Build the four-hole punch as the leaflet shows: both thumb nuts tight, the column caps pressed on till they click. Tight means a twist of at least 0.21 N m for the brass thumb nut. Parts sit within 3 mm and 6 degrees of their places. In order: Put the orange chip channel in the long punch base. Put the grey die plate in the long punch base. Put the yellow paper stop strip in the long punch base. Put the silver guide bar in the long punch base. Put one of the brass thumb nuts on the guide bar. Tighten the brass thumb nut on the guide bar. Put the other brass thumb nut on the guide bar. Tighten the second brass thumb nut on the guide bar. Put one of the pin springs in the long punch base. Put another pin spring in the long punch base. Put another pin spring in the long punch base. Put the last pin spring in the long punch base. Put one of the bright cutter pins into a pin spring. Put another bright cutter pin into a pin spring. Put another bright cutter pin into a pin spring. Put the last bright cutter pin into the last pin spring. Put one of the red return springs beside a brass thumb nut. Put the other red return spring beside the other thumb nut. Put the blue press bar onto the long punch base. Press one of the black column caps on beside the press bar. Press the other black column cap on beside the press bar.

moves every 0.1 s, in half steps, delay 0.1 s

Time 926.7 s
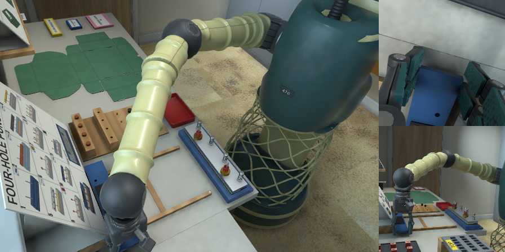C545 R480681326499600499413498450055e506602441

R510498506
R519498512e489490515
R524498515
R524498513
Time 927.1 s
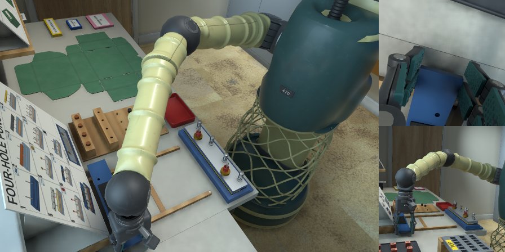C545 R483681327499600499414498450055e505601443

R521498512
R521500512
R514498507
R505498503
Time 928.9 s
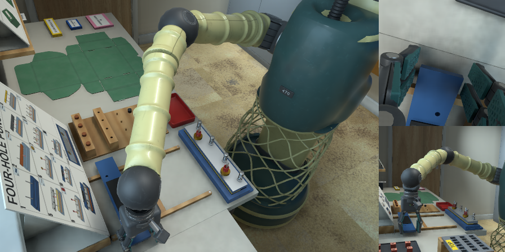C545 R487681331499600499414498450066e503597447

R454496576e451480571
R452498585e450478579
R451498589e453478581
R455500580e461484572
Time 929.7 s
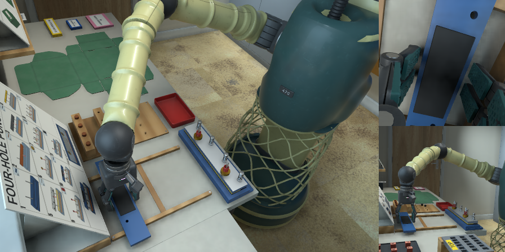C545 R470681360499600498414498450066e486589474

hold
hold
R500500500500500500476
hold
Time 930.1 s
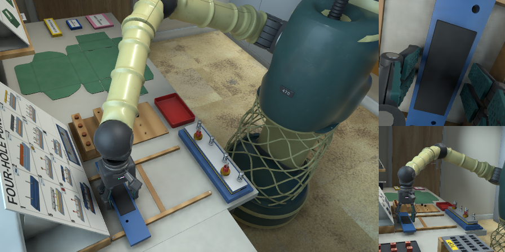C545 R469681361499600499414498450066e486589474

hold
hold
hold
hold
R509484504
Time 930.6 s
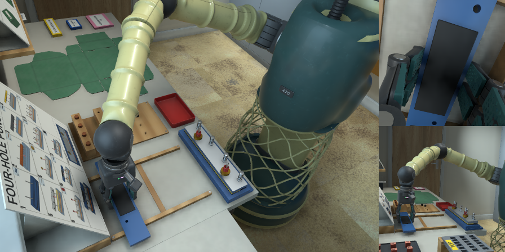C545 R469681361499600499414498450056e486589475

R524460513
R545442527e503454532
R571440539e502448545
R585452548e502448547
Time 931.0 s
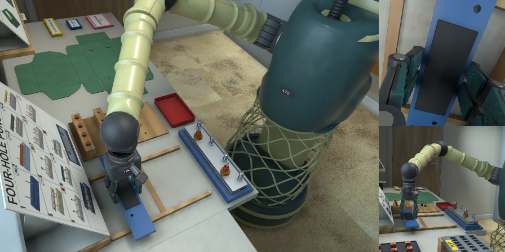C545 R475674364499600498414498450056e487583478

R590462553e504450546
R590466553e508454543
R593466555e509456541
R594466554e511456539
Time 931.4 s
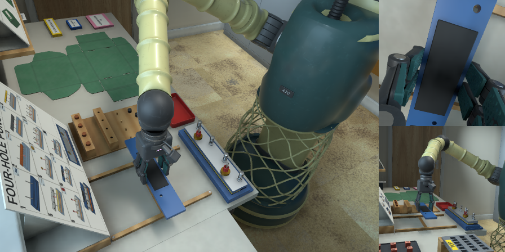C545 R494666374498600498414497450056e488572489

R592466553e514458534
R592466553e516458533
R592466553e517460531
R592468553500500500500e517462529
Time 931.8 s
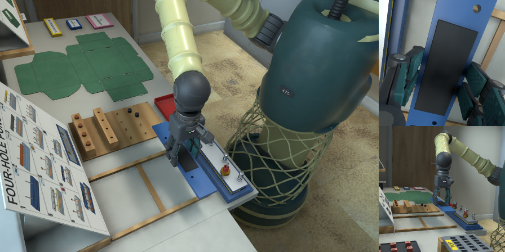C545 R514659386498600498414498450056e491562497

R592472553e518464525
R581486547e516470517
R562506537e512484506
R540514524e506496499
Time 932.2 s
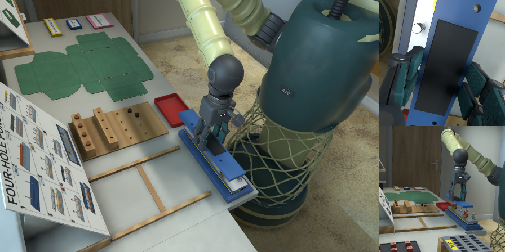C545 R533655397498600497414497450056e495554502

R519508510
hold
hold
R500498500
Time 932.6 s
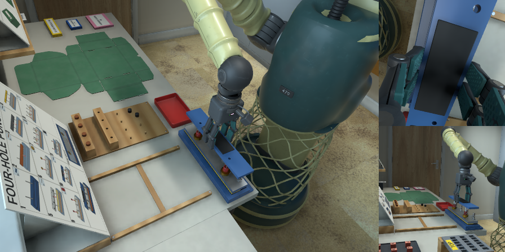C545 R539657400499600498414498449056e495554502

hold
hold
R502498500
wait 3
R500508500502500500500
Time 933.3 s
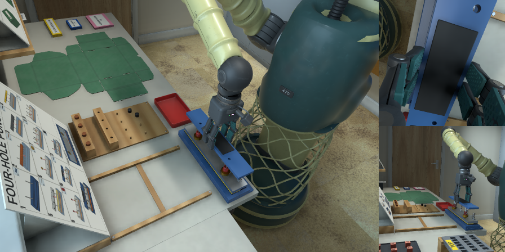C545 R539657400499600498414498449056e495554502

R500520502502500498500
R500526502
R500524502
R502518500
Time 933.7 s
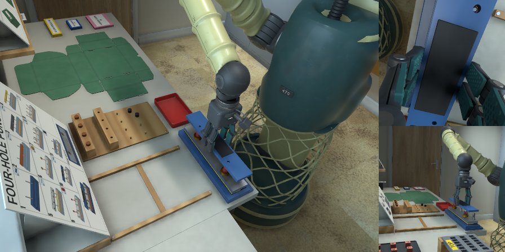C545 R539661400500600498414499449056e495555501

R502510498
R500502500
hold
hold
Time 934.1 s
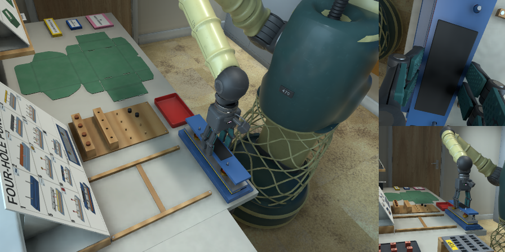C545 R539664400500600498414499449056e495556499

hold
R500502500500500500515
R500502500500500500512
hold
hold
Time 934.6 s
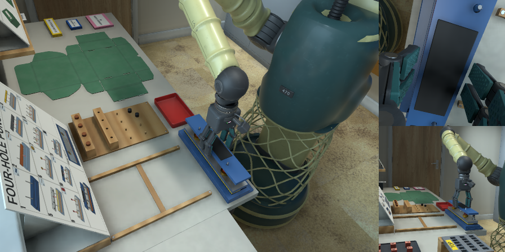C545 R539664400500600498414499449068e495556499

R502492500
R502476500e500496508
R486462509e494496528
R459456528e488496556
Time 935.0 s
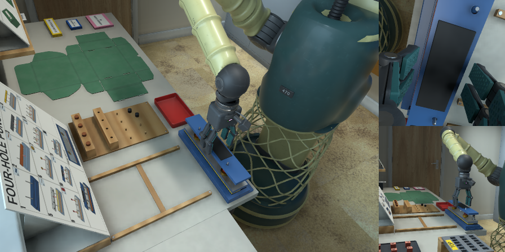C545 R538661400500600498414499449068e495555500

R435464546e480504576
R422484553e472516582
R414502556e470526583
R411510557e474528582
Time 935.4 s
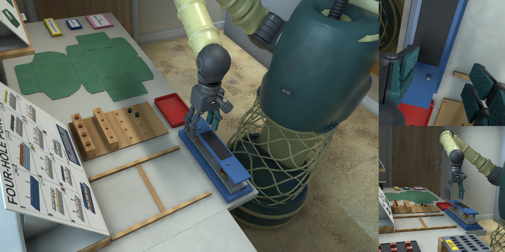C545 R524655410500600498414499449068e490557516

R411510559e477530579
R413508559e479532579
R413510559e480534576
R411512559e484536573
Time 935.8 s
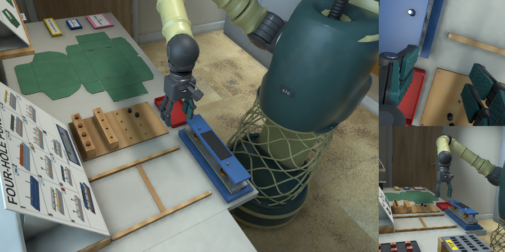C545 R504658423500600498414499449068e484564534

R411510557e489534570
R412512557e491534568
R416518556e491536561
R422530553e492538553
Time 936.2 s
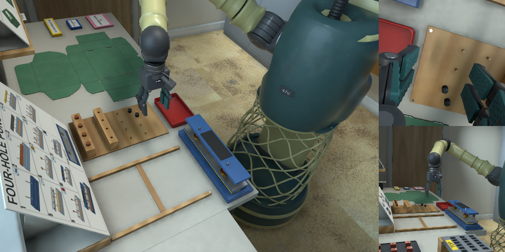C545 R485661436500600498414499449068e481572551

R438542541e492536537
R460550523e491528514
R480542511e492518502
R495520503
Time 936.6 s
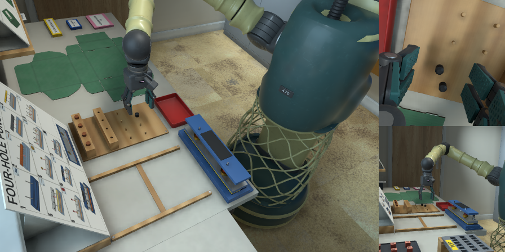C545 R473670444500600498414499449068e479580559

hold
hold
hold
hold
R502514500500500500460
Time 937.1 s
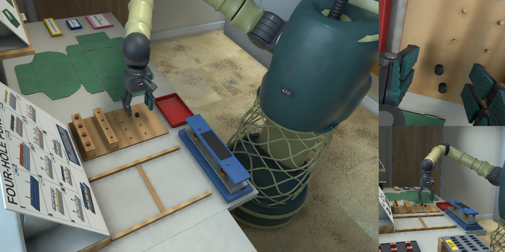C545 R473672444500600499414499450068e479581559

R502526500502500500460
R502532500502500502460
R502530498500500502478
R502526500
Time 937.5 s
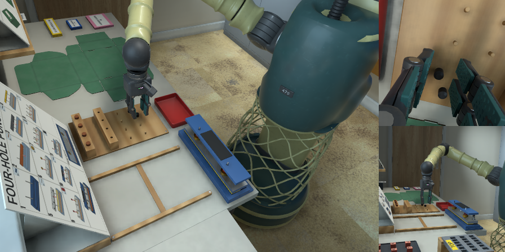C545 R473676444499600499414499450026e478581558

R500522500
R500512500e496512501
hold
hold
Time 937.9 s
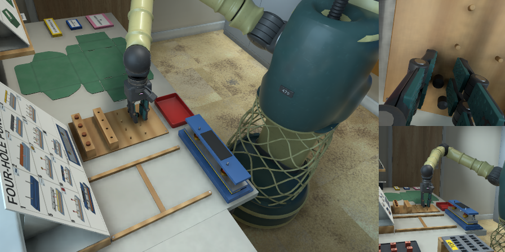C545 R473681444499600499414499449025e477583557

hold
R502500500500500500475
hold
hold
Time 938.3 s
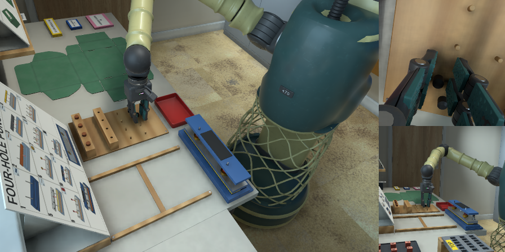C545 R473681444499600499414499449019e477583557

hold
R502498500
R502492500
R503480497
R520458489
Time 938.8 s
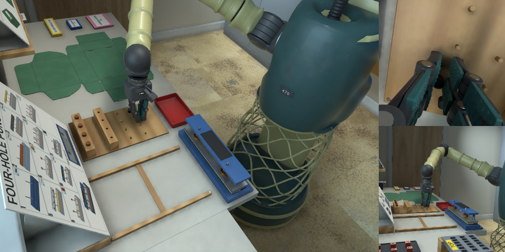C545 R473681444499600499414499450014e477583557

R540440477
R562440465e510462471
R576452456e509464457
R582462453e511462448
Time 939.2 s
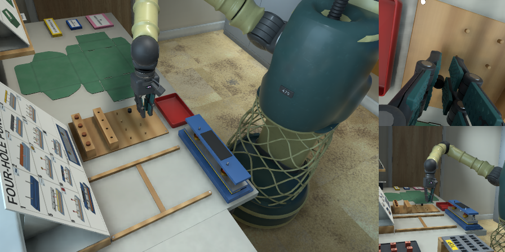C545 R481670439499600499414498450014e479577554

R583468452e512462446
R586468454e514462444
R585468452500500498500e517462441
R583468452e519464440
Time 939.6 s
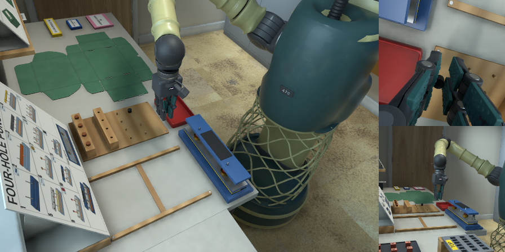C545 R499662429498600499414498450014e482568542

R583468452e521464438
R583472452e522464435
R582480453e524468435
R565498463e518482443
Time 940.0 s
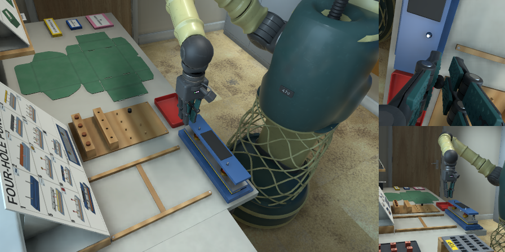C545 R518655419499600499414499450014e487559528

R545514473
R522514487
hold
hold
